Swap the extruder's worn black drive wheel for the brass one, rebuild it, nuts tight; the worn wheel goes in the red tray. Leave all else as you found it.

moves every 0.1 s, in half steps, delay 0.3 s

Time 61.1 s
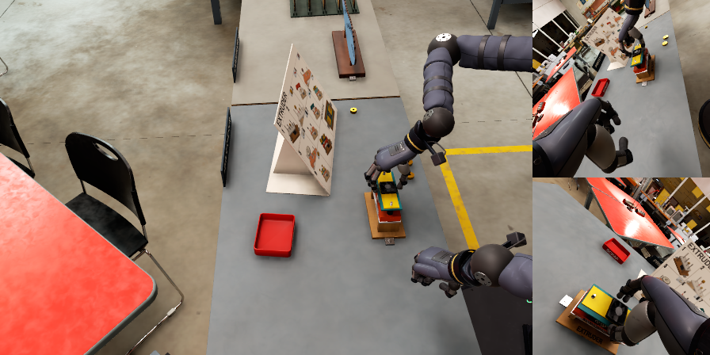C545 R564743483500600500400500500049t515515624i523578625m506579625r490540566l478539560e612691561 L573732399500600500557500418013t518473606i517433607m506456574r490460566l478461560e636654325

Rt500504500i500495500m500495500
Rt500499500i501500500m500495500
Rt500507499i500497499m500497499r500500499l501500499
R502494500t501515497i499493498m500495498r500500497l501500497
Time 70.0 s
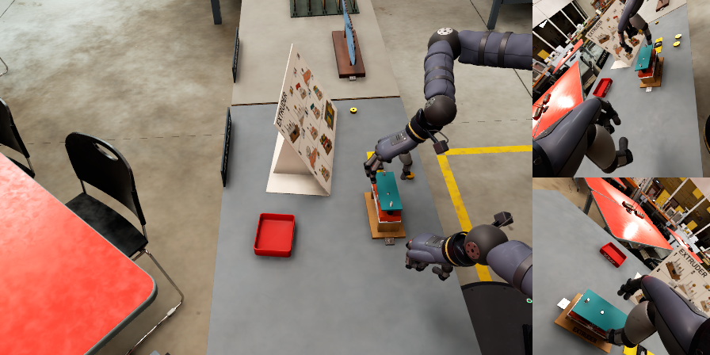C545 R564735483500600500400500499063t515508625i524586626m506586626r490540566l479539559e612687561 L572734409500600500565500424013t518473606i517433607m506456574r490460566l478461560e628666325

R500522500
R500520502
R500518502
R500516500
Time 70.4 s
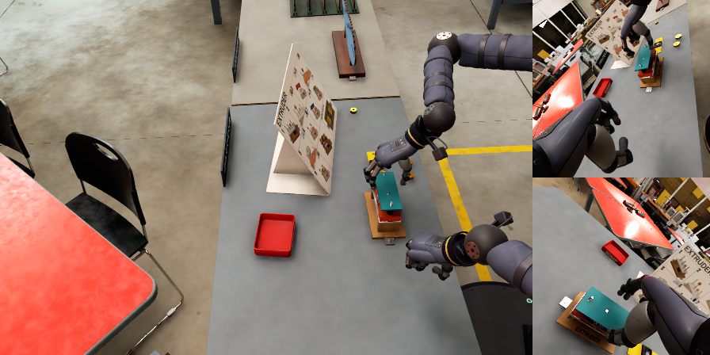C545 R564740482500600500400500499063t515508625i524586626m506586626r490540566l479539559e612690561 L572734410500600500565500424013t518473606i517433607m506456574r490460566l478461560e628666325

R500516500
R500516500
R500510500
hold
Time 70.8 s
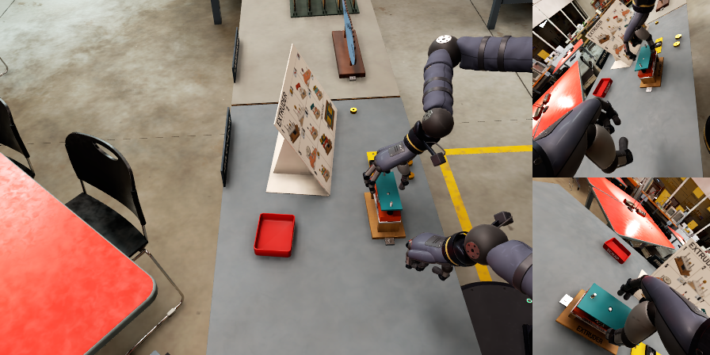C545 R564744483500600500400500499063t515508625i524586626m506586626r490540566l479539559e613692561 L572734410500600500565500424013t518473606i517433607m506456574r490460566l478461560e628666325

hold
Rt500503500i500499500m500497500
R502500500t500505500i500497500m500495500
Rt500505500m500495500
Rt500505500i500497500m500495500
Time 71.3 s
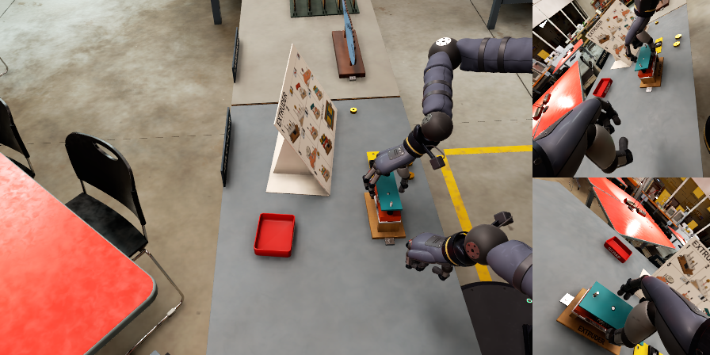C545 R564746483500600500400500499063t515508625i524586626m506586626r490540566l479539559e613694561 L572734410500600500565500424013t518473606i517433607m506456574r490460566l478461560e628666325

Rt500504500i500496500m500494500
Rt500499500i500496500m500494500
Ri500495500m500500499
R500496502i500494499
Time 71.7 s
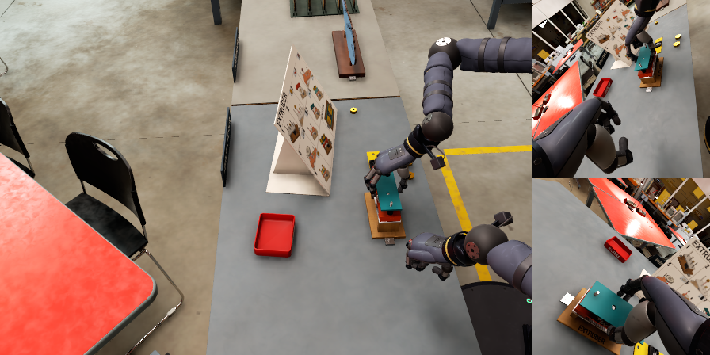C545 R564746482500600500400500499053t515513625i524582626m506580626r490540566l479539559e613694561 L572734410500600500565500424013t518473606i517433607m506456574r490460566l478461560e628666325

R500484502i500494500e496484500
R502470500t500508499i499496499m500495499r500500499
R502458500t501516498i499494499m500491499r500500497l500501498
R502450502t501522497i499490498m500489498l501500497 L500500504
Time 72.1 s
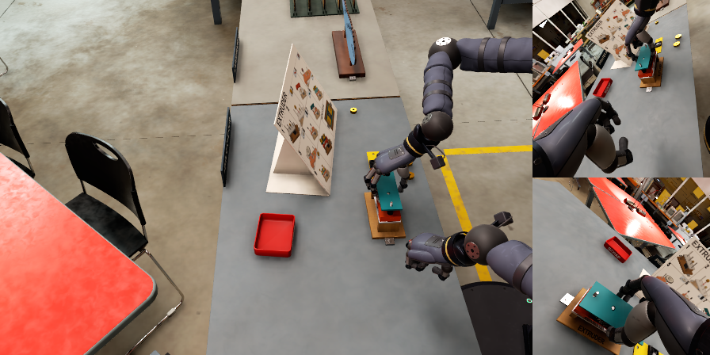C545 R564745483500600500400500499053t515511625i524578626m506579625r490540566l479539559e613694561 L572734410500600500565500424013t518473606i517433607m506456574r490460566l478461560e628666325

R500450522r500500497l501501497 L498502520500494500500
R501456546t501521497i499488498m500489497r500500497l501501497 L497506541500488500500
R502478572r500500497e542478554 L492508569500480500500
R505498594r500500497l500500498e562488565 L488510592500474500500
